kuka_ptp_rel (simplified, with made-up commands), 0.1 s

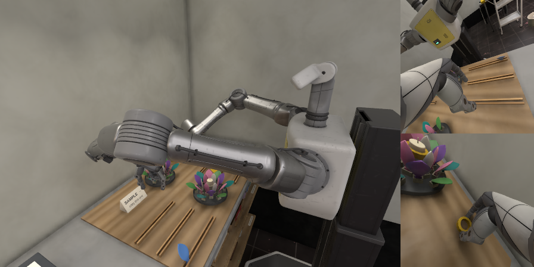R joints 91 49 -110 88 70 -24 47, 778 -154 26, 0 0 -100, 87 50 0, 23, tips 14 22 134, 16 76 136, 7 48 77, -11 44 69. L joints 107 63 -123 79 -31 92 41, 555 279 181, 0 0 -100, 91 42 0, 38, tips 12 -13 134, 16 -88 135, 7 -47 80, -11 -44 71. Torso joints 628. Base. Camera 101 726 641, 44 -81 -38, -88 -47 -3

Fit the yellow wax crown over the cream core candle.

R: PTP_REL {A1 0.05, A2 0.06, A3 0.02, A4 0.12, A5 -0.05, A6 -0.06, A7 0.07}
R: GRIP(8.5)
R: SET_thumb({thumb_x 0.5, thumb_y 1.6, thumb_z -0.2})
R: SET_index({index_x 0.2, index_y -1.0, index_z -0.1})
R: SET_middle({middle_x 0.1, middle_y 0.1, middle_z -1.8})
R: SET_ring({ring_x 0.0, ring_y 0.0, ring_z -1.2})
L: GRIP(38.2)
